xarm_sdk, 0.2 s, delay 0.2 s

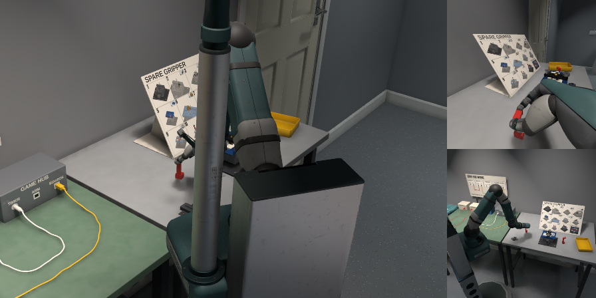R 594 24 97, 48 50 -72, 72 -70 0, 10, tips 15 29 125, 15 63 126, 7 44 64. Base. Camera -911 489 1017, 81 -33 -49, -34 -94 6
arm.set_servo_cartesian([593.9, 23.8, 97.4, -179.8, -44.0, 45.7])
arm.set_gripper_position(88)
arm.move_thumb(14.9, 28.8, 124.6)
arm.move_index(15.1, 63.3, 125.9)
arm.move_middle(6.7, 44.2, 64.1)
base.move(0.0, 0.0, 0.0)

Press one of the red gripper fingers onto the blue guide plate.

arm.set_servo_cartesian([592.4, 26.8, 103.0, -179.8, -44.0, 46.0])
arm.set_gripper_position(0)
arm.move_thumb(16.0, 43.1, 120.6)
arm.move_index(17.2, 49.0, 121.7)
arm.move_middle(6.7, 45.2, 62.4)
